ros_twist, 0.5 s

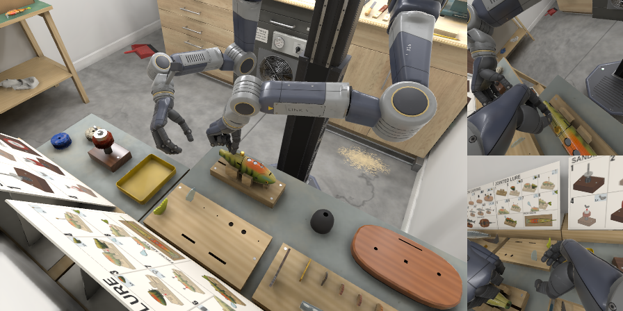R 482 -181 986, 0 74 -67, 100 0 0, 38, tips 15 20 124, 21 73 125, 4 73 125, -13 74 121, -28 76 110. L 413 -63 971, 5 23 -97, 23 95 23, 0, tips 15 -39 124, 17 -51 125, 7 -43 68, -10 -40 60, -21 -41 55. Base. Camera 878 237 1569, -56 -35 -75, -55 84 2

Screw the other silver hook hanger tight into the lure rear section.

right_twist: {linear: {x: 0.000, y: 0.000, z: 0.000}, angular: {x: 0.00, y: 0.00, z: 0.00}}
right_gripper: {position: 0.038}
right_thumb: {thumb_x: 0.000, thumb_y: 0.000, thumb_z: 0.000}
right_index: {index_x: 0.000, index_y: 0.000, index_z: 0.000}
right_middle: {middle_x: 0.000, middle_y: 0.000, middle_z: 0.000}
right_ring: {ring_x: 0.000, ring_y: 0.000, ring_z: 0.000}
right_little: {little_x: 0.000, little_y: 0.000, little_z: 0.000}
left_twist: {linear: {x: -0.002, y: 0.002, z: -0.002}, angular: {x: -0.23, y: 0.25, z: -1.97}}
left_gripper: {position: 0.000}
left_thumb: {thumb_x: 0.000, thumb_y: 0.000, thumb_z: 0.000}
left_index: {index_x: 0.000, index_y: 0.000, index_z: 0.000}
left_middle: {middle_x: 0.000, middle_y: -0.001, middle_z: -0.005}
left_ring: {ring_x: 0.000, ring_y: -0.001, ring_z: -0.003}
left_little: {little_x: -0.001, little_y: -0.001, little_z: -0.004}
cmd_vel: {linear: {x: 0.000, y: 0.000}, angular: {z: 0.000}}
